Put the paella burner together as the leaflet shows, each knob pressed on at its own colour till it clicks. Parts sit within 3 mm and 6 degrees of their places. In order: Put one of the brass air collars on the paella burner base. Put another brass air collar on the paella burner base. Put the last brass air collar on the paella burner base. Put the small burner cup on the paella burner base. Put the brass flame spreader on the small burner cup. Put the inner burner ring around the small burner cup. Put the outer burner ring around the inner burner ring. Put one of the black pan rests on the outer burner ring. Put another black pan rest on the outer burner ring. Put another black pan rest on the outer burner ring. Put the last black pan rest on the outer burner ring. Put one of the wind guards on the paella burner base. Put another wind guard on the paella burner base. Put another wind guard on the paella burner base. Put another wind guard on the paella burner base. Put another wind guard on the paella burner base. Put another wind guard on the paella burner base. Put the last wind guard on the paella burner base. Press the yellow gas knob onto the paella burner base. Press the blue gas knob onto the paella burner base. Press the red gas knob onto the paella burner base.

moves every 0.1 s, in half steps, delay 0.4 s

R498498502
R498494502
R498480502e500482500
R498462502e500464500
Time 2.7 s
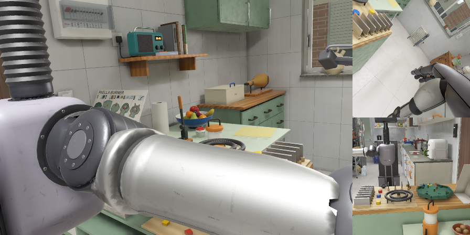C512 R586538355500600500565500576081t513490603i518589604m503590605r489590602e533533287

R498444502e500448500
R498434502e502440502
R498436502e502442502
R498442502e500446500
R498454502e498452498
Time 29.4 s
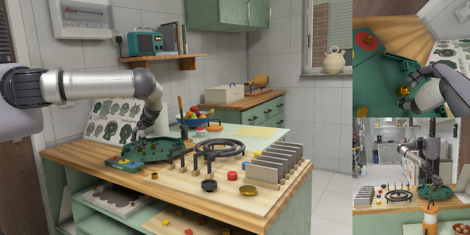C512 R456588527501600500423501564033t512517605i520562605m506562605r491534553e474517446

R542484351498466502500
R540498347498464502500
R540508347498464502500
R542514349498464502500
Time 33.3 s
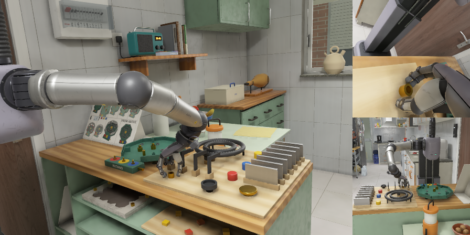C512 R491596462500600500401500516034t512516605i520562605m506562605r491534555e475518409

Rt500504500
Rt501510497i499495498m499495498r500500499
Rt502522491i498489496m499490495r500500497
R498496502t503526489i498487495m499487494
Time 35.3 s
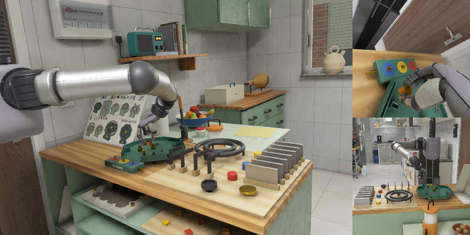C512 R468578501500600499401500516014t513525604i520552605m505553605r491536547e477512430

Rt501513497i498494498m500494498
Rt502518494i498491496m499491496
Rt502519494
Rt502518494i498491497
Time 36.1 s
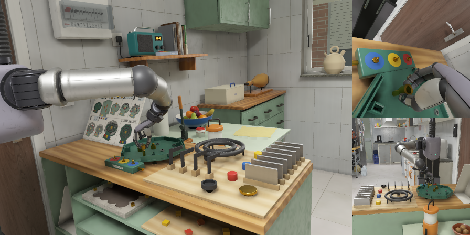C512 R463584509500600500401500516013t513526604i520551605m504552605r491536547e476515440

R498510500t501511497i499494498m500495498
R498510500t501509497i499495498m500496498
R496512500m500495498
R496510500t501510497
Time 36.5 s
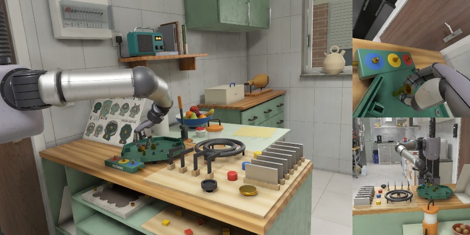C512 R462585509498600499401498516013t513526604i520552605m505552605r491536547e476516441

R498510500t501514496i499493498m500493498
R498512500t502518494i498491497m500491497
R498512500t502519494i498490497m500491496
R498512500t501517495i498491497
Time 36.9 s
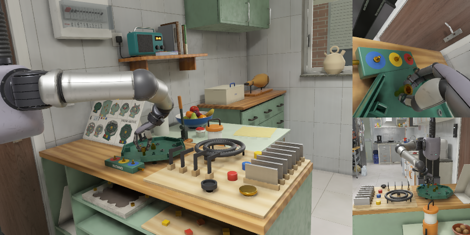C512 R462587509497600499401497517014t513525604i520552605m505552605r491536547e476518441

R498510500t501515495m499492496
R498510500t501513496i499493497m500494497
R496510500t501510497i499494498m500495498
R496512500t500509497i499495498m500496498
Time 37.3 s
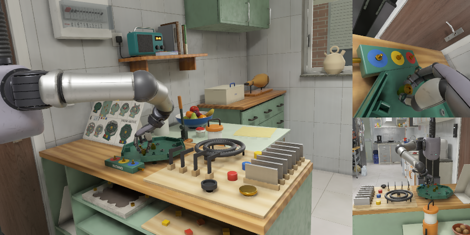C512 R462589509497600499401497516013t513526604i520552605m506552605r491536547e476518441

R498510500
Rt501510497
Rt502513496i498493498m500494498
Rt502517494i498491497m500492497
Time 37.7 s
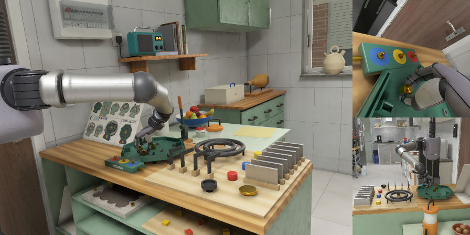C512 R462591509497600499401497517014t513525604i520552605m505552605r491536547e475519442

Rt502519493i498490496m500491496
hold
Rt502514496i499492498m500493498
R498498500t500505499i500498500m500498499
R498496500t500499500i500501500m500501500
Rt500498500i499502500m500502500
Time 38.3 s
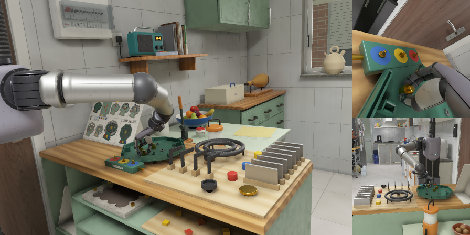C512 R462592509497600499401497516013t512526604i520552605m505552605r491536547e475520442

R498494502t500497500i499503500m500503500
R496490502t500496500i500504500m500504500
R496484502t500488500i500514500m500513500r500499504
R498470498500502500500t500481500i500520500m500519500r500498505
R505454490500506500500r500498506
R521440470500518498500r500499505
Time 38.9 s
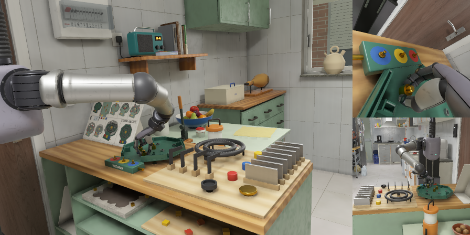C512 R463592509497600499401497517019t512523604i520554605m505555605r491536547e475520442

R539434443500532498500
R558438417500548498500r500500502
R570446398500560500500
R577458387500566500500
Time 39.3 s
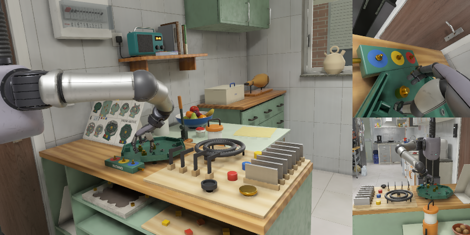C512 R463587509497600499402497518052t512507604i520572605m505572605r491534552e476518441

R577468385500568500500
R579478383498568500500
R581486383498568500500
R581492383498568498500
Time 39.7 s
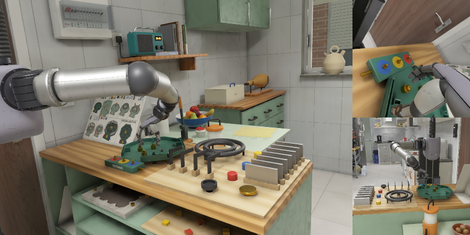C512 R472577497498600500409499541059t512503604i520575605m505575605r491534555e477512422

R581498385500568498500
R581504385498568498500
R581510383498568498500e448518429
R583516383498568498500
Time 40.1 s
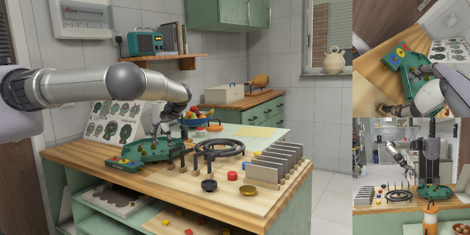C512 R486573477498600500432499573059t512503604i520575605m505575605r491534555e471513399

R583522383498568498500
R579532389498564498500
R572542398498558500500
R553548425498544500500
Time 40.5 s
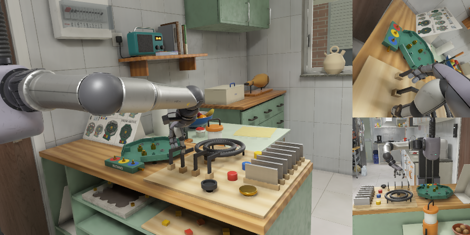C512 R500573458499600501466499594059t512503604i520575605m505575605r491534555e462517384

R535546449498530500500
R518530476498516498500
hold
hold
